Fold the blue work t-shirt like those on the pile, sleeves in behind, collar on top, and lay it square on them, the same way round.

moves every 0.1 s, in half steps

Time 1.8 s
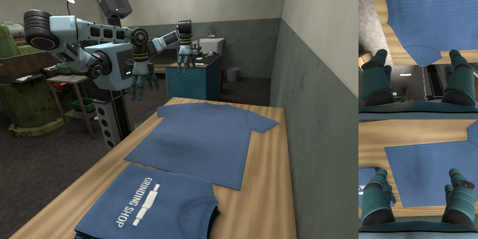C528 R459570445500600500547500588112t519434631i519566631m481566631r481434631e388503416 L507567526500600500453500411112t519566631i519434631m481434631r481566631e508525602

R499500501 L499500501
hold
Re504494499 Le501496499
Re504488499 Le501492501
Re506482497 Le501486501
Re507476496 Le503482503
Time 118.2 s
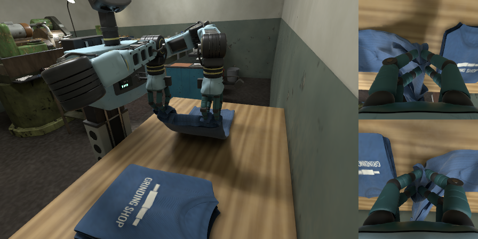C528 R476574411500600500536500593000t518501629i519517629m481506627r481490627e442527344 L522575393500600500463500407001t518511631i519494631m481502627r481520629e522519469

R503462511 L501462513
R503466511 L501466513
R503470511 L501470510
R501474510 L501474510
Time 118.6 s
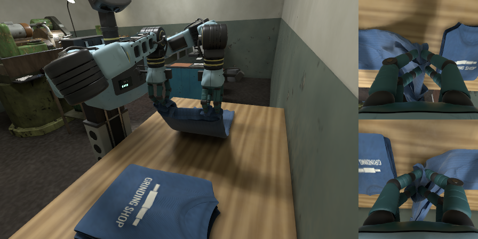C528 R477569413500600500536500593000t518501629i519517629m481506627r481490627e444524345 L523569394500600500463500407001t518511631i519494631m481502627r481520629e522517471

R500480508 L503478508
R500486506
hold
hold
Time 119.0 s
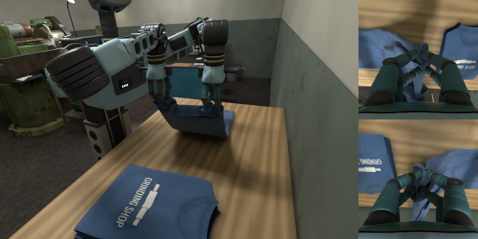C528 R477567414500600500536500593000t518501629i519517629m481506627r481490627e445523346 L523567395500600500464500407001t518511631i519494631m481502627r481520629e522516472

hold
L497498503
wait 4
R501498510 L501498510
R504498518e511490511 L504498518
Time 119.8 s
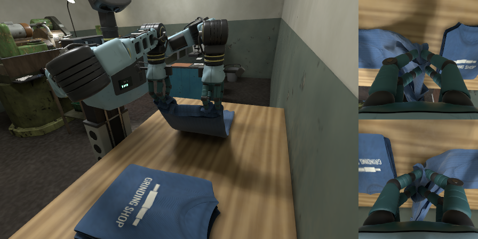C528 R478567414500600500536500593000t518501629i519517629m481506627r481490627e445523346 L523567395500600500463500407001t518511631i519494631m481502627r481520629e522515472

R510498530 L510496530
R513498538 L513496538
R515498547 L515496547
R517498551 L518496552
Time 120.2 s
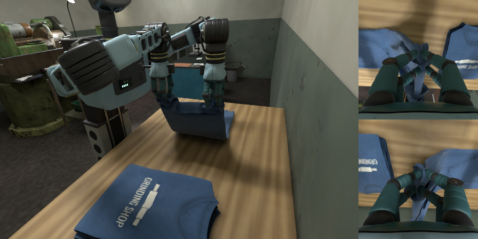C528 R480567420500600500536500593000t518501629i519517629m481506627r481490627e449521350 L525567401500600500463500407001t518511631i519494631m481502627r481520629e524515477

R520498557 L521496558
R521498561 L522496562
R522496565 L522496565
R522496565 L524496567
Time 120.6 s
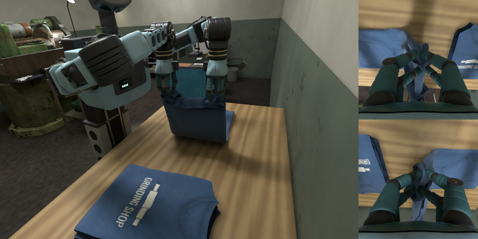C528 R484566430500600500536501593000t518501629i519517629m481506627r481490627e456520358 L529566411500600500463500407001t518511631i519494631m481502627r481520629e527515487

R522496568 L524496569e510496561
R522498568 L524496569
R522496565 L522494568
R521496564 L522496565
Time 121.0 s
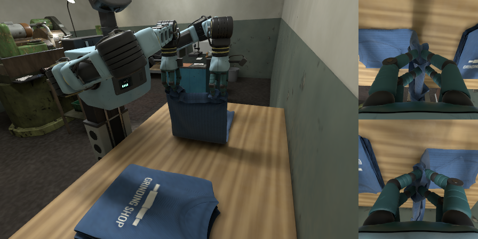C528 R488566440500600499536501593000t518501629i519517629m481506627r481490627e462518368 L534566422500600499464500407001t518511631i519494631m481502627r481520629e528515497

R521496561 L521494561
R520498557e521492552 L521496558
R517498551e517492548 L518496552
R514498545 L515496547
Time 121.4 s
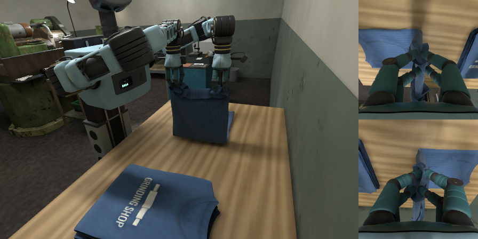C528 R491566449500600499536501593000t518501629i519517629m481506627r481490627e466517377 L537565432500600499463500407001t518511631i519494631m481502627r481520629e529515507

R511498537 L511496537
R508498528 L508496528
R504498518 L504498518
hold
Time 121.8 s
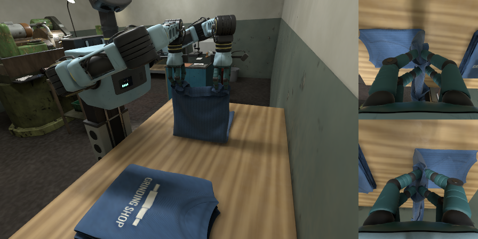C528 R493565454500600500536501593000t518501629i519517629m481506627r481490627e467517382 L539565436500600500463500407001t518511631i519494631m481502627r481520629e529516511

hold
hold
L497498500
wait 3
R496500496 L496498499
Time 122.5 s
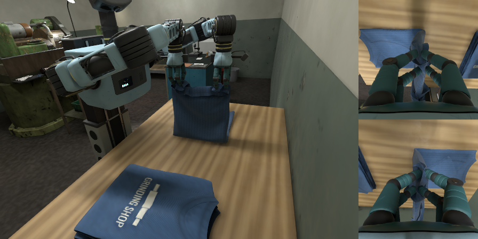C528 R493565454500600500536500593000t518501629i519517629m481506627r481490627e468517383 L539565437500600500463500407001t518511631i519494631m481502627r481520629e528516512

L496498496
hold
hold
L497498500
hold
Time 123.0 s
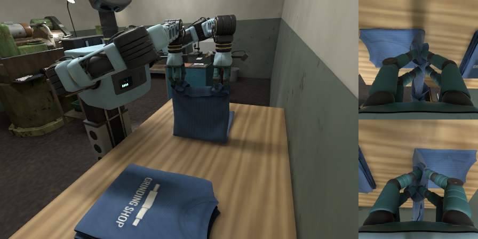C528 R493566454500600500536500593000t518501629i519517629m481506627r481490627e468517382 L539565436500600500463500407001t518511631i519494631m481502627r481520629e529516512

hold
hold
L496498499
R494498497 L496498496 B500501500
R494498494 L493498493 B500502501
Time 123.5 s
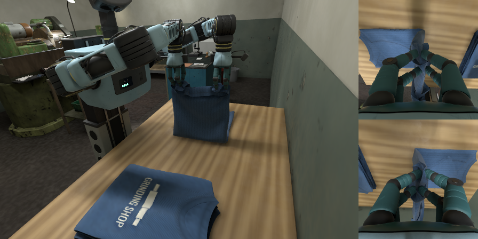C528 R493566454500600500536500593000t518501629i519517629m481506627r481490627e468517382 L539565436500600500463500407001t518511631i519494631m481502627r481520629e529516512

R493498493 L493498490 B500504501
R492500489500502500500 L492500489 B500505501
R490500487 L492500486 B500506501
R489500483 L489500483 B500506502
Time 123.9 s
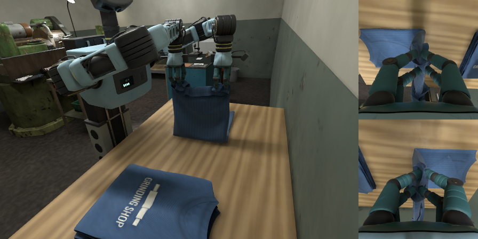C528 R493566454500600500536500593000t518501629i519517629m481506627r481490627e468517383 L539565437500600500464500407001t518511631i519494631m481502627r481520629e530516512

R487498479 L486498477 B500508502
R485498476 L485498476 B500509502
R485498476 L485498473 B499510502
R485500473500502500500 L483498472500502500500 B499510503
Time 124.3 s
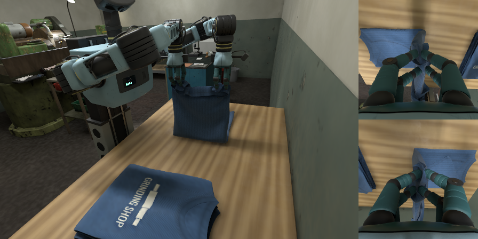C528 R493565455500600500536500593000t518501629i519517629m481506627r481490627e469517382 L539565437500600500464500407001t518511631i519494631m481502627r481520629e531516513

R482500470 L482498467 B500511503
R482498467 L479498465 B500512503
R482498465 L480500460500502500500 B499514503
R480498463499502501500 L479500462 B499514503
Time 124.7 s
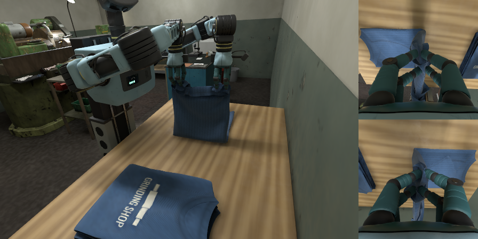C528 R494566455500600500536500593000t518501629i519517629m481506627r481490627e471518382 L539565437500600500464500407001t518511631i519494631m481502627r481520629e533515513

R476498465e480498463 L476498462 B500515503
R476500462e479498462 L476498459499502499500 B500515504
R477500458500502500500 L476498456 B499516504
R477500458 L476498453 B499516504
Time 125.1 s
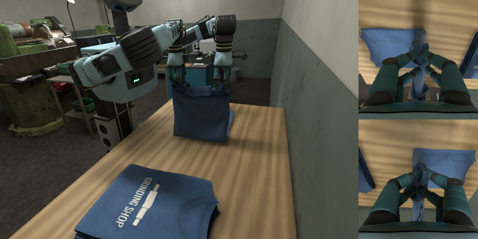C528 R494566455500600500536500593000t518501629i519517629m481506627r481490627e471518382 L540565437500600500464500407001t518511631i519494631m481502627r481520629e535515513

R475498458500502500500 L473498453500502500500e492492452 B500517504
R475498458 L473498453 B500517504
R476500456499504501500 L475500452500502500500 B499517504
R475500455 L475500452499502499500 B499517504
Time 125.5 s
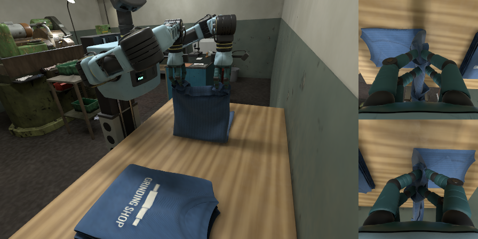C528 R494565455500600500536500593000t518501629i519517630m481506627r481490627e472518383 L540565437500600501464501407001t518511631i519494631m481502627r481520629e537513513

R475500455 L472498452499502499500 B499517504
R475498455500502500500 L472498452 B500517504
R475500455 L473498450499502501500 B500518505
R475498455500502500500 L473500450 B499518505
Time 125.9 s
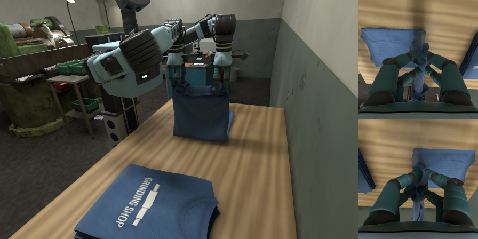C528 R494565455501600500536500593000t518501629i519517630m481506627r481490627e471520383 L540565437500600501465501406001t518511631i519494631m481502627r481520629e538513514

R476500456499502501500 L475500452499504499500 B499517504
R475498458499502501500 L473498456 B500517504
R475500458499502501500 L473498453499502499500 B500517504
R477500458 L477500455500502500500 B499516504
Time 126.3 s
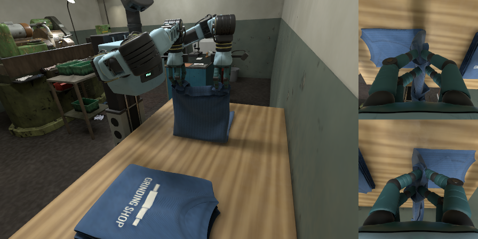C528 R494565455500600500536500593000t518501629i519517630m481506627r481490627e470521384 L540565437500600500464500407001t518511631i519494631m481502627r481520629e538514514

R479500462499502501500 L477500458 B499515504
R477498460500502500500 L476500459 B499515503
R477498463500502500500e458506469 L475498460499502499500 B500514503
R480498466e458502472 L477498463 B500514503
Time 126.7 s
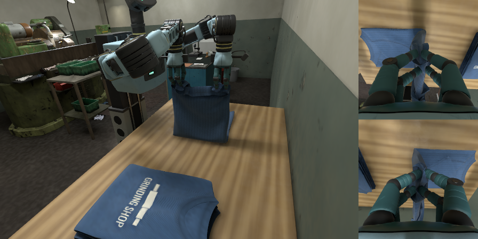C528 R493565455500600500536500593000t518501629i519517630m481506627r481490627e467523384 L539565437500600501464501407001t518511631i519494631m481502627r481520629e537515513

R482500467499502501500e462502476 L480498463 B500513504
R483500469499502501500e465506479 L482500467497502500500 B499512503
R483500472 L483498469 B499511503
R483498475500502500500 L482498470 B500511502
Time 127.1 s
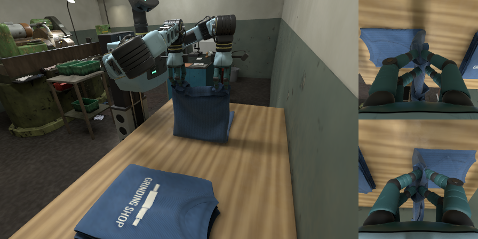C528 R493566455500600500536500593000t518501629i519517630m481506627r481490627e464523385 L539565437500600500464500407001t518511631i519494631m481502627r481520629e536515513

R486498477 L485498473500502500500 B500510502
R487500479 L489500477 B500508502
R489500480 L489500480 B500507502
R489498483 L487500484 B500507502
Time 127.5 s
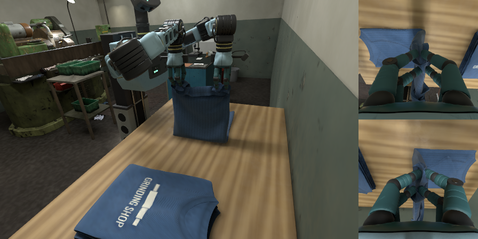C528 R493566454500600500536500593000t518501629i519517630m481506627r481490627e462525386 L539565436500600500464500407001t518511631i519494631m481502627r481520629e534516512

R490498487 L490498487 B500506501
R493498493 L492498491 B500504501
R494500494 L494498494 B500503501
R496500496500502500500 L494500494
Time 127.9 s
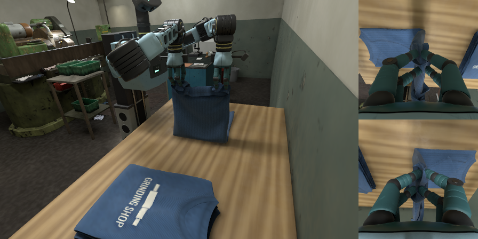C528 R493566454500600500535500594000t518501629i519517630m481506627r481490627e461525387 L539565436500600500464500407001t518511631i519494631m481502627r481520629e533517512

hold
hold
hold
hold
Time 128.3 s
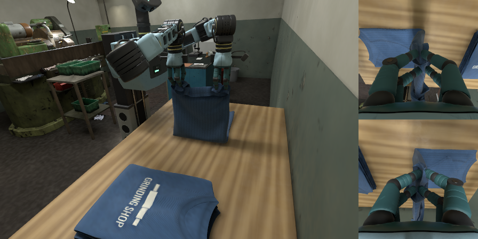C528 R493566453500600500536500593000t518501629i519517630m481506627r481490627e460526387 L539565436500600500464500407001t518511631i519494631m481502627r481520629e532517512

hold
hold
hold
R500504508 L500504508
R504508516 L503508517
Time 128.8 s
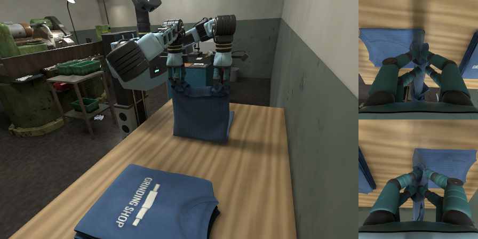C528 R493566454500600500536500593000t518501629i519517630m481506627r481490627e460526387 L539565436500600500464500407001t518511631i519494631m481502627r481520629e533517512

R507514524 L507514524
R510516527 L510516530
R511520531 L511520534
R513522535 L511522537
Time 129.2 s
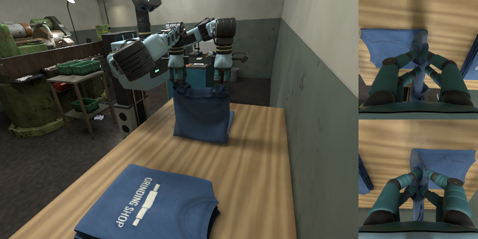C528 R495568457500600500536500593000t518501629i519517630m481506627r481490627e465526389 L540568440500600500464500407001t518511631i519494631m481502627r481520629e536517516

R514526540 L511526540
R515530544 L514530542
R515532547 L518534547
R517536548 L518536550
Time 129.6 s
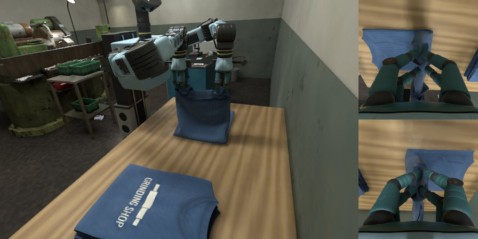C528 R497573464500600500536500593000t518501629i519517630m481506627r481490627e472527393 L543573446500600500464500407001t518511631i519494631m481502627r481520629e541518523

R517538551 L518538552
R518540552 L517540554
R520542554 L518542555
R520544554 L518544555
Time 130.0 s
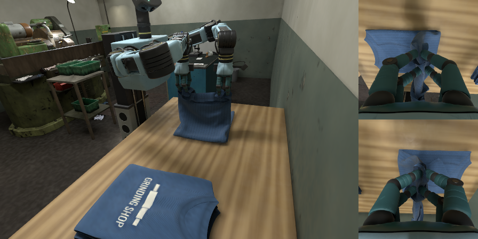C528 R500579470500600500536500593000t518501629i519517630m481506627r481490627e480529399 L546578453500600500464500407001t518511631i519494631m481502627r481520629e546520531

R520546554 L520546557
R521548555e544512544 L520550557
R521550555 L520552557
R521550555 L520552557
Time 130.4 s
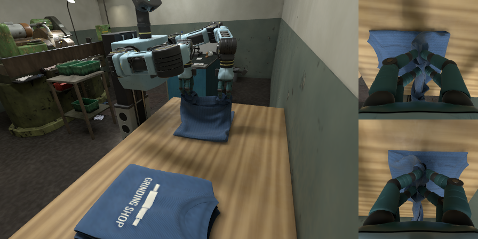C528 R504588480500600500536500593000t518501629i519517630m481506627r481490627e488531406 L549587463500600500464500407001t518511631i519494631m481502627r481520629e550523539

R520552554 L518552555
R520552554 L518552555
R518552552 L518552552
R517552551 L518554552
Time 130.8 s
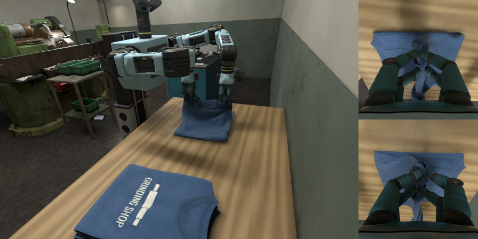C528 R508596489499600500536500593000t518501629i519517630m481506627r481490627e494535414 L553596472500600500464500407001t518511631i519494631m481502627r481520629e552526547

R518554550 L517554551
R517554548 L517554551
R517552545 L514552548e504514535
R515552544 L515552547
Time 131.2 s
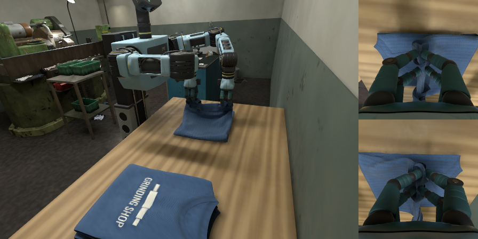C528 R511605497499600500536501593000t518501629i519517630m481506627r481490627e499540422 L556605480500600500464500407001t518511631i519494631m481502627r481520629e553530554

R515550541 L514550542
R514548540 L514548540
R514546537 L513546538
R513544535 L510544535
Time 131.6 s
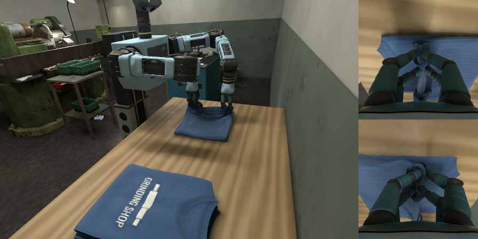C528 R513613503499600500536500593000t518501629i519517630m481506627r481490627e501544429 L559613486500600500464500407001t518511631i519494631m481502627r481520629e553533558

R511542531 L510542533
R510538527 L508538531
R508534525 L507534527
R507530521 L507530524
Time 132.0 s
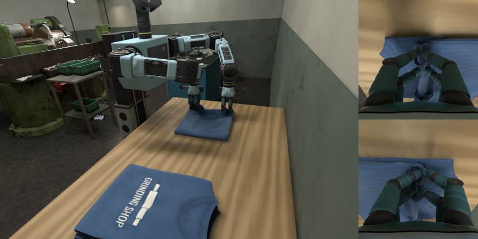C528 R515620508500600500536500593000t518501629i519517630m481506627r481490627e502548435 L560619492500600500464500407001t518511631i519494631m481502627r481520629e554535562

R506526520 L506526520
R504522516 L504522516
L501514510
hold
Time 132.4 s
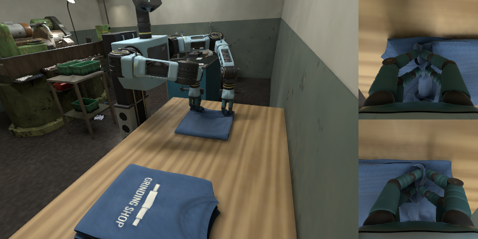C528 R517624511500600500536500593000t518501629i519517630m481506627r481490627e502550438 L561623494500600500464500407001t518511631i519494631m481502627r481520629e553537564

hold
R497500500
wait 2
R497500500501500499500t500513492i500474488m500483490r500518491 L499500499501500499500t500481490i500528482m500517488r500479491
R499500499504500499500t500495499i500490496m500499499r500503499 L499502499504500499500t500497497i500508494m500498499r500492498
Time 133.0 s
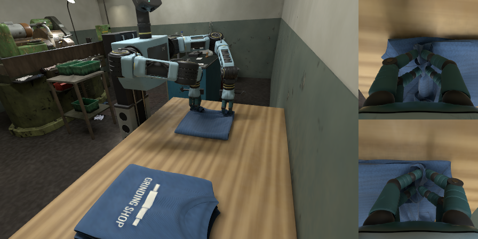C528 R517624511500600500536500593000t518501629i519517630m481506627r481490627e502551438 L562624495500600500464500407001t518511631i519494631m481502627r481520629e553537564

R499502499506500497500t500477502i500509501m500519503r500484503 L499502499506500497500t500515500i500482500m500474504r500507501
Rt500473503i500516502m500527504r500477504 L497502500506500497500t500521501i500473500m500467504r500513502
R496502499506500497500t500473502i500521502m500528503r500474503 L497500500506500497500t500523501i500469500m500465502r500516502
R496500499506500497500t500483500i500513501m500516501r500485501e499496490 L496500499506500497500t500512500i500482500m500480500r500514501
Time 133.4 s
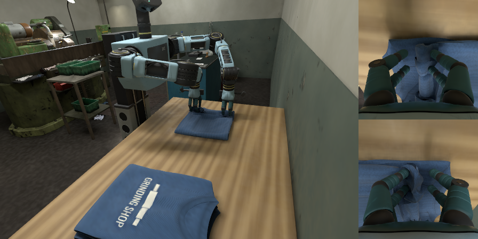C528 R517624511501600503536496593042t518472631i519531631m481531631r481469631e502551437 L562624495501600503464504407047t518532631i519470631m481470631r481531631e554537562

R497500497506500497500i500505500m500506500r500494500 L496500499506500497500t500504500i500493500m500492500r500510501
R499500499506500497500t500497500 L497500497506500497500r500507500
R499500499507500499500 L499500499506500497500i500501500m500502500r500502500
L499498499506500497500t500496499i500507499m500507499r500491499
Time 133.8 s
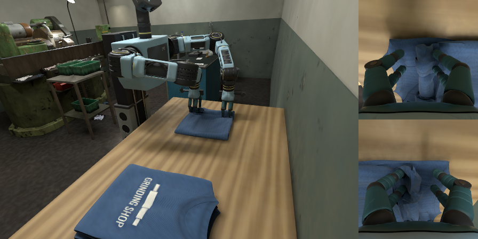C528 R517624511503600507536493593050t518467631i519533631m481534631r481466631e502550435 L562624495503600506464507407051t518534631i519467631m481467631r481538631e554537560

R497498497506500497500 L497498500506500497500t500492498i500512498m500512498r500484498
R497498497506500497500 L496498499506500497500i500512498m500511498r500485498
R496498496506500497500 L496498496507500499500t500495500i500507499m500507499r500491499
R496498496507500499500 L496498496507500499500i500503500m500503500
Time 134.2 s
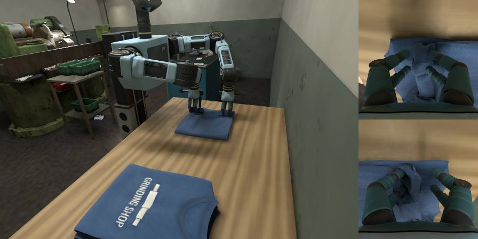C528 R517624511504599510536490593050t518467631i519533631m481534631r481466631e501551433 L561624494504599510464510407032t518526630i519478629m481477629r481523629e554537558

R496498493507500499500 L494498494507500499500t500498501i500500501m500500501r500499501
R497498492508500497500 L494498494506500497500i500499501r500500501
R496498493 L493498493507500496500m500499501r500501501
R496498490506500497500 L494496492507500496500i500499501
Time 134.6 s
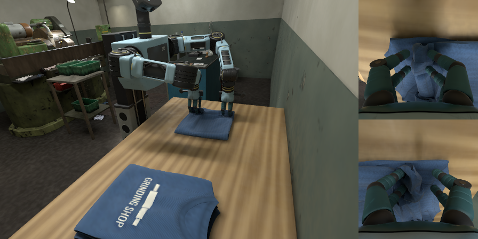C528 R516624510505599514536485592050t518467631i519533631m481534631r481467631e500551430 L561624494505599513465514408031t518524630i519477630m481477630r481523630e554537556

R496498490506500497500 L494496492507500496500
R494496489507500496500 L493496490506500497500
R494496489508500497500 L492496491506500497500
R494496489 L492496491507500499500m500499500
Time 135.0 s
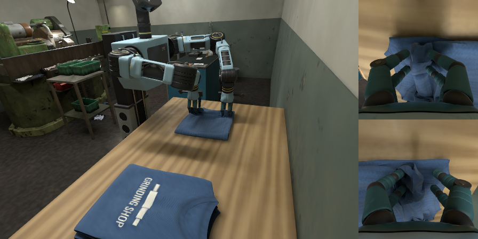C528 R516624508507598517535481592050t518467631i519533631m481534631r481467631e499551426 L560624492507598517465518408032t518524630i519476631m481477630r481524630e554536552

R496496490504500499500 Lr500501500
hold
Li500499500
L497498500
hold
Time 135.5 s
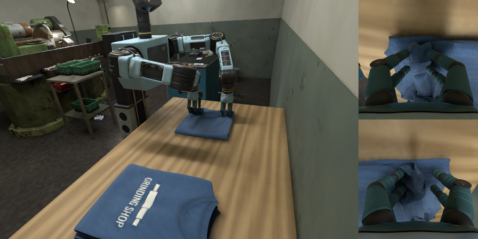C528 R516623507507598519535480591050t518467631i519533631m481534631r481467631e498551424 L560623492507598519465520408032t518524630i519476631m481476630r481524631e554536551

hold
R497500494 L494498492
R494500489 L493498484
R494500486 L490498482
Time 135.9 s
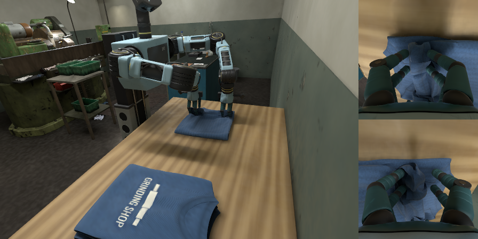C528 R516623506507598519535480591050t518467631i519533631m481534631r481467631e498551424 L559623490507598519465520408033t518524630i519476631m481476630r481525631e553536550

R494500486 L492498483
R496500487 L493498487
L496498490
Lt500506501i500494501m500494501r500506501
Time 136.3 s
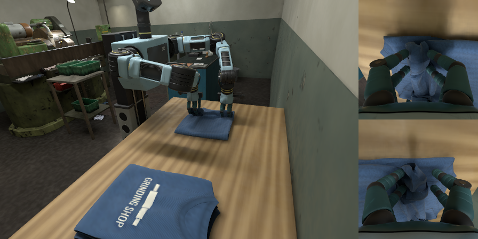C528 R515623505507598519535480591050t518467631i519533631m481534631r481467631e497551422 L559623488507598519465520408033t518524630i519475631m481476630r481525631e553537547

R497502500 L497500497t500509501i500491501m500491501r500509501
R499504501 L497504503i500492500
R500504506 L499506507r500505500
R501504507 L501504510m500498500
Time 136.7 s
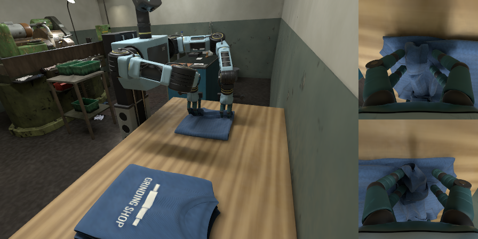C528 R515624505507598519535480591050t518467631i519533631m481534631r481467631e497551422 L559624489507598519465520408049t518533631i519467631m481467631r481532631e553537547

R501502510501500499500 L503502511501500499500
R503500511 L504500516503500497500
R504500516504500499500 L506500517
R506498520504500499500 L506498520504500499500
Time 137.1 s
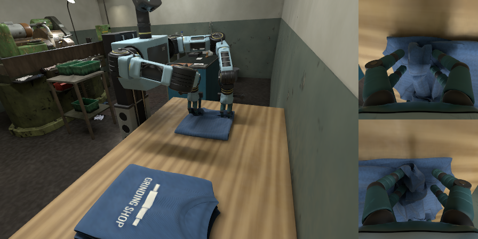C528 R516624507508598520535479591050t518467631i519533631m481534631r481467631e498552423 L560624491508598520465521409050t518533631i519467631m481467631r481533631e553537549

R507498524504500499500 L506498523504500499500
R507498527504500499500 L507498527504500499500
R508498528506500497500 L508498528504500499500
R511498531 L510498530504500499500
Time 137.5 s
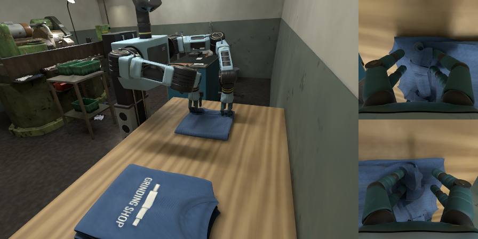C528 R518624511508597522535476591050t518467631i519533631m481534631r481467631e499553426 L561624495508597522465523409050t518533631i519467631m481467631r481533631e554536551

R510498533506500497500 L511498531504500499500
R511498531 L510498533506500497500
R510498533506500497500e507502524 L510498533
R511498531 L508498531506500497500
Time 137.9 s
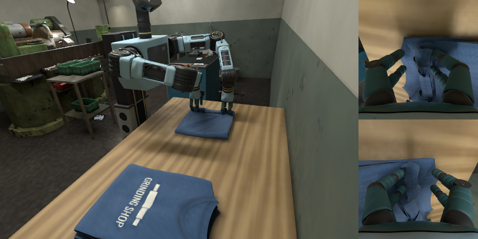C528 R520624517509597524535474590050t518467631i519533631m481534631r481466631e500554430 L563624501509597524466526410050t518533631i519467631m481467631r481534631e554536555

R510498530506500497500r500501500 L510498530
R510498530 L510498530504500499500
R508498528506500497500 L511498531504500499500r500499500
R510498530 L510498533506500497500
